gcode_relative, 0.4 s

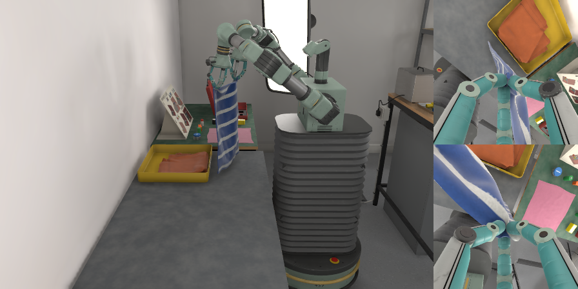R 439 -88 1169, 19 -7 -98, -16 -99 4, 4, tips 0 -10 147, 7 6 146, -11 3 147. L 525 104 1167, 18 -7 -98, 97 -15 19, 4, tips 0 12 146, 10 -1 147, -5 -6 146. Base. Camera 451 1816 1542, 4 -93 -37, -100 -4 -2

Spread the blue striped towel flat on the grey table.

T1 G91 G1 X27.4 Y-12.0 Z21.5 A-1.8 B-5.0 C9.6 S24.2
T2 G91 G1 X-5.3 Y-0.7 Z21.7 A-1.5 B-5.1 C9.2 S22.2
